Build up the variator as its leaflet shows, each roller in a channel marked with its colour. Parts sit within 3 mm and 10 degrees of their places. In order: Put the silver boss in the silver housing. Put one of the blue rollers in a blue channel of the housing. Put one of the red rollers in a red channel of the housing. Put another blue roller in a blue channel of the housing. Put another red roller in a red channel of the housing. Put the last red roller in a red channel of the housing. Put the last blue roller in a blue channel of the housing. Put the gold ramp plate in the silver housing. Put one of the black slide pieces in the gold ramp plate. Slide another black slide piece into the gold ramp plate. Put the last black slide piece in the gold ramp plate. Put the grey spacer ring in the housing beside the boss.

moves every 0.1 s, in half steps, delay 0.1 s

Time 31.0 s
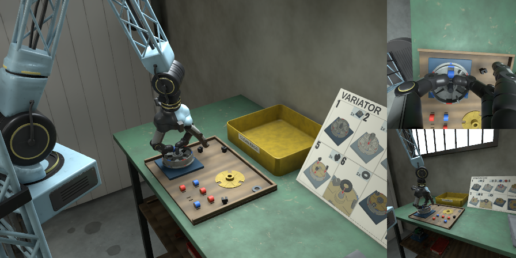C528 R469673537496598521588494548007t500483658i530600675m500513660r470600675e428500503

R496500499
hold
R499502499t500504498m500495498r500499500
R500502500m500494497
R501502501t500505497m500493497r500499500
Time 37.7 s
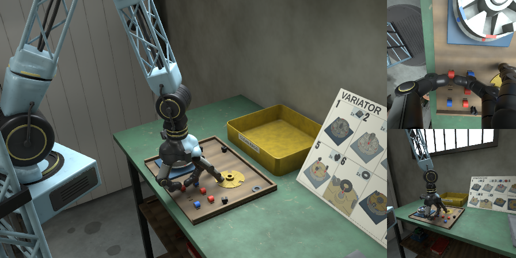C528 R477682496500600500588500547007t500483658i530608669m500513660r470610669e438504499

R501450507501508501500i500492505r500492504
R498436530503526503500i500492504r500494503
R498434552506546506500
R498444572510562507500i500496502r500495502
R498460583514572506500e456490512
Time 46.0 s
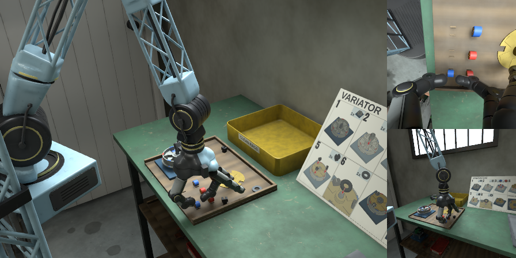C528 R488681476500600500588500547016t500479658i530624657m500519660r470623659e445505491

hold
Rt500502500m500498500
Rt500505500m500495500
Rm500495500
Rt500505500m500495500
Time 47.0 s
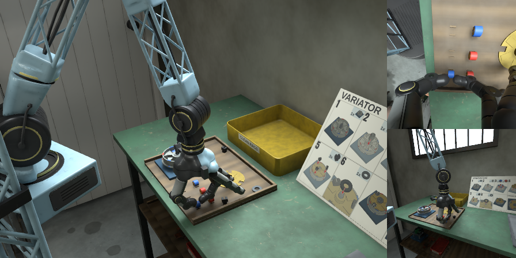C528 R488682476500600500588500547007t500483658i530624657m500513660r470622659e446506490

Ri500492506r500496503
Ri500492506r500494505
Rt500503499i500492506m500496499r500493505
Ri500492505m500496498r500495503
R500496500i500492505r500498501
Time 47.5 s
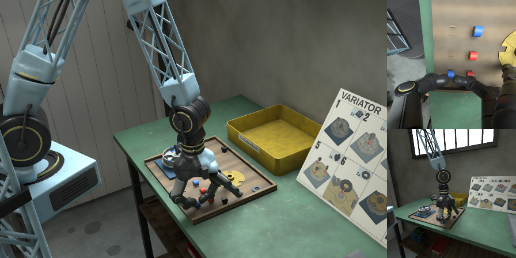C528 R488682476500600500588500547007t500483658i530614665m500513660r470614666e446506490

R499478501i500495503r500498501
R498458507500504500500r500496502
R495448527503526500500
R492450547504548501500t500503498m500495498
R489460558506562500500i500498501m500495497r500498502
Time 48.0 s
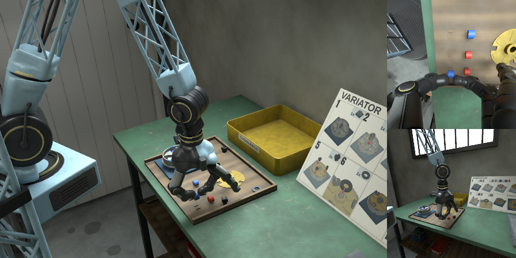C528 R488674478500600501592499540007t500483658i530607670m500513660r470607670e437502492

R486472561506568500500t500504498i500495503m500494497r500495503
R486482561507572499500t500505497i500493504m500493496r500492504
R488488559507574499500i500492504m500492496r500494503
R488490556507574496500i500494503r500494503
R488492554506572494500i500495502r500495502
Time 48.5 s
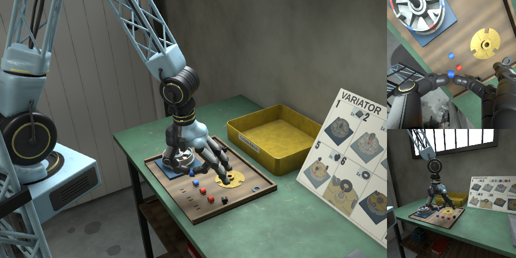C528 R485667494504600506597498477006t500483658i530600674m500513660r470600674e424498499

R489494549506568494500r500496502
R491496548504562496500i500498501e461502538
R491498545503558494500e461504541
R488498545503554494500e464502532
R490498541503552494500e471500525
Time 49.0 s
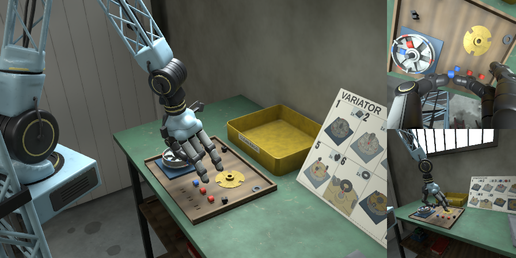C528 R482665508512599506566496425006t500483658i530595676m500513660r470595676e414498508

R492500541500550494500e471504528
R492502544500548494500e468508539
R491504548500548494500e464514549
R489506549500548494500e463518556
R489510555499546496500e461524563
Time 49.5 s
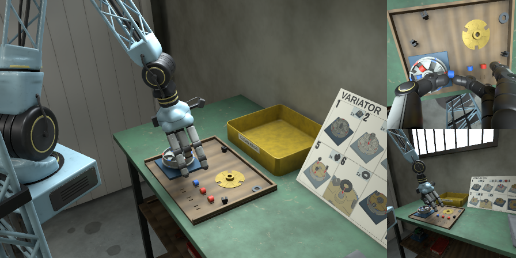C528 R480665519519598500525495403006t500483658i530595676m500513660r470595676e405499518

R491512551499536496500e470526560
R494516537500520497500e484520544
R496514518e500512523
R498508507500502500500m500493496r500499500e503504506
Rt500503498i500501500m500495498r500501500e503500497
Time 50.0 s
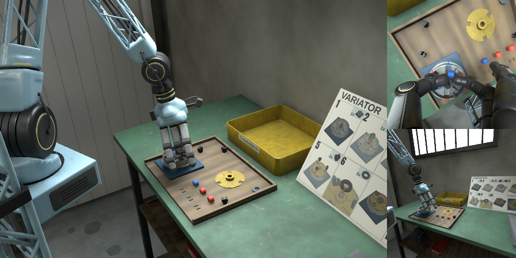C528 R477669530521598494498494400006t500483658i530595676m500513660r470595676e399505532

Ri500505498m500496498r500505497
Ri500508496r500508496
Ri500508496r500508496
Ri500506496r500507497
hold
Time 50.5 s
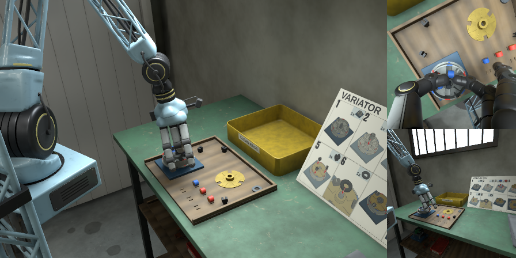C528 R477669531521598494498494400006t500483658i530602673m500513660r470602673e399505531

Ri500503498r500502498
R501500501
R500500506
R501502507500502500500
R500506503
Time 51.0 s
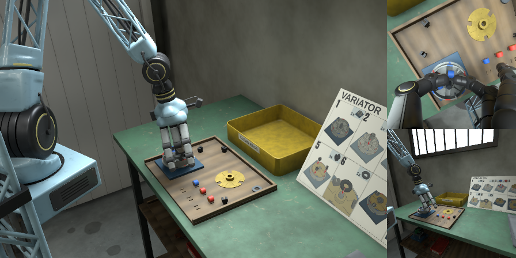C528 R477669531521598494498494400006t500483658i530607670m500513660r470606670e399505532

R500510500
R500512497
R500512500
R500508500
R500504500
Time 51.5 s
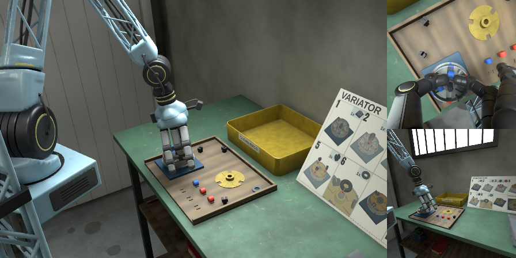C528 R477672531521598494497494400006t500483658i530607670m500513660r470606670e401507533

R500502503
R500502506
R500502506
hold
R500500503
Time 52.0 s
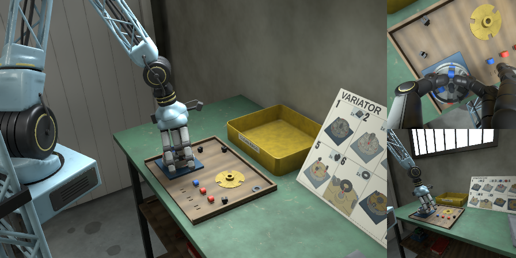C528 R478673532521598494497494400007t500483658i530607670m500513660r470606670e402507534

R501502501
R500502497r500501500
Rr500500501
R499502496
hold
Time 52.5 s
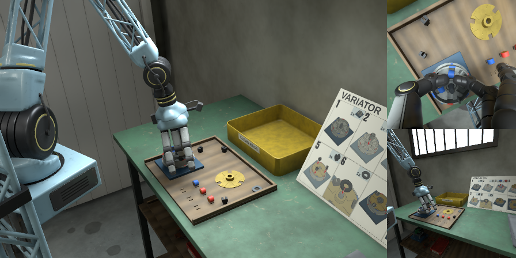C528 R478673532521598494497494400007t500483658i530607670m500513660r470607670e402507534

Rr500500499
hold
hold
hold
hold
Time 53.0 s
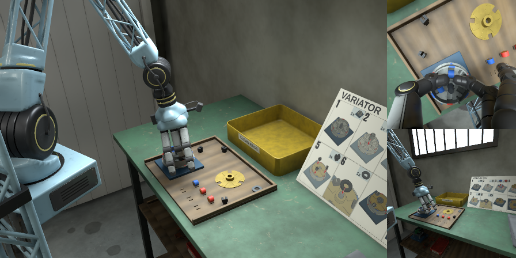C528 R477673532521598494497494400007t500483658i530607670m500513661r470607670e403507534

Rt500501499m500498499
Rt500501500m500499500
Rt500499500m500501500
hold
Rt500498500m500502500
Rt500497500i500508495m500504500r500508495
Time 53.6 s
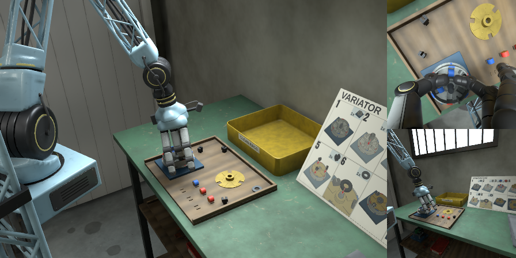C528 R477673532521598494497494400007t500483658i530607670m500514661r470607669e403507534

Rt500498500i500512492r500513492
Ri500511492
hold
Rm500501500r500501499
hold
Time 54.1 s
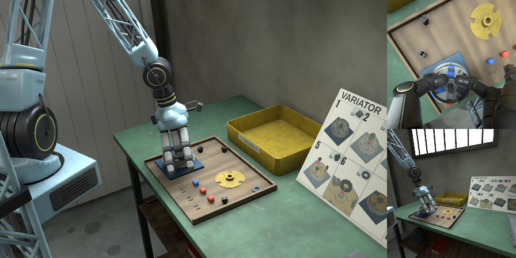C528 R477673532521598494497494400013t500481658i530619661m500517660r470620661e402507534

hold
R504482493500498500500
R509464483500494500500
R513466468500478503500i500502499r500501499e503474455
R518482455500462506500i500503498r500503497e533474442
R523490449501454504500t500499500i500503497m500501500r500504497e545476437
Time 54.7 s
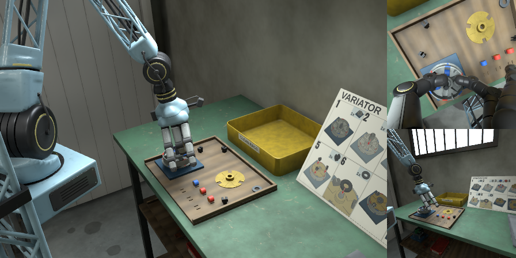C528 R479668528520598495505494400014t500481658i530620661m500518660r470620661e401504528

R520492452501450504500i500503498r500504497e542482443
R516494459500450506500e540488452
R516496462500450506500t500499500e536492462
R516498462500448506500e534498472
R516500462500446506500e534500469
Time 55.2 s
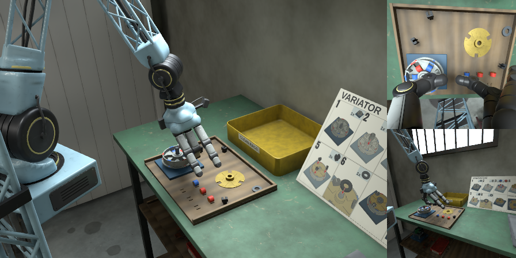C528 R484666516516599503548495413015t500480658i530624657m500518660r470624657e412499514

R517500461497442506500e539500465
R519500459497438506500
R519500456497434506500
R522502454494432506500
R520504452493430504500
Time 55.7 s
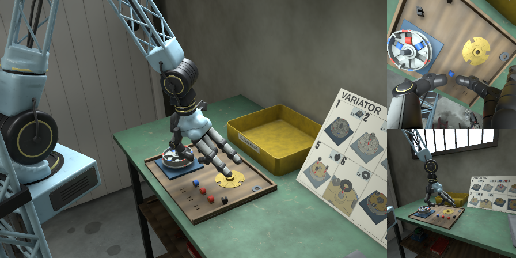C528 R489666505508599508588497452016t500479658i530624657m500518660r470624657e423499505

R520506452493428504500
R522508448494428503500
R523510447494430503500
R523516447493434501500
R522520451494444500500
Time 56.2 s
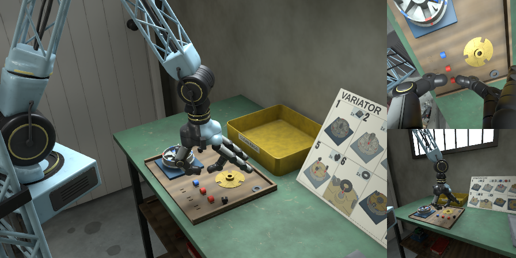C528 R494668492500600504599499517016t500479658i530624657m500518660r470624657e433501497

R519524459496460499500
R510526470497478500500
R504522484499492499500
R501510496499498499500
hold
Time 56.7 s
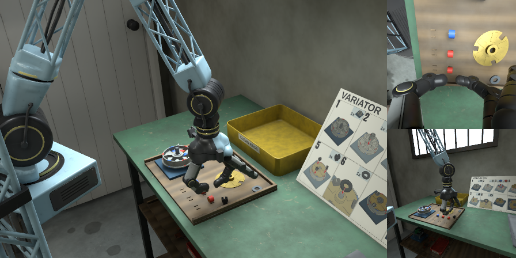C528 R498674482500600500588500548016t500479658i530624657m500518660r470624657e442504493

hold
R500500500
hold
hold
R499516496
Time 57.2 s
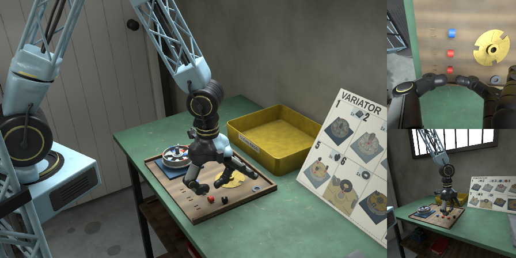C528 R498674482500600500588500548016t500479658i530624657m500518660r470624657e442505494

R499532493500502500500
R500536494
R500526497
R499514499
hold
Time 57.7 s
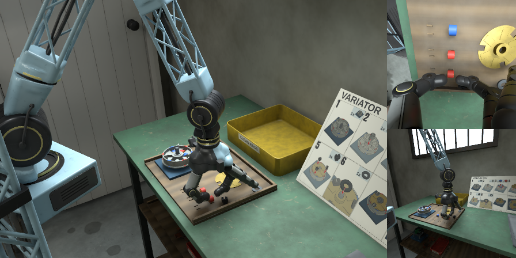C528 R498681481500600499588501547016t500479658i530624657m500518660r470624657e448508493

hold
hold
Rt500504500m500496500
Rt500505500m500495500
Rt500505500m500495500
Rt500504500m500494500
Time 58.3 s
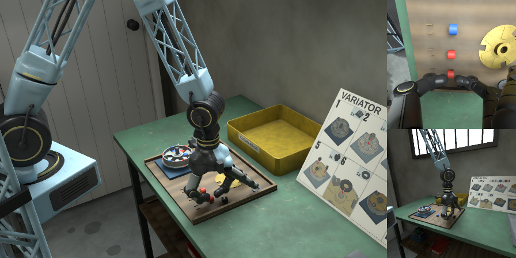C528 R498682481500600500588500547011t500482658i530624657m500516660r470624657e449508493

Rt500501500m500494500
Rt500500499m500497498
Rt500502497i500495504m500495496r500497502
Rt500503497i500493506r500494505
Rt500505497i500492506m500494497r500493506
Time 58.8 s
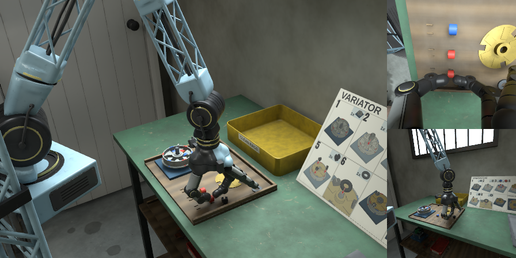C528 R498681481500600500588500547007t500483658i530623658m500512660r470623658e449508493

Ri500492506r500492506
Rt500506497i500492506m500493496r500492506
Ri500492505r500492506
Ri500492505r500492505
R499486501i500492505r500492505
